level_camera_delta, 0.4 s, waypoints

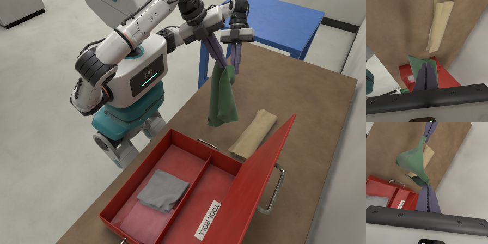R 131 491 672, 53 85 -8, 84 -53 -13, 2. L 220 653 833, -3 74 -67, 89 -29 -36, 2. Base. Camera 904, 0 76 65, 100 -1 0

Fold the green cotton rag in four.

R503530490501515502503 L530484511514500485499 B500500500
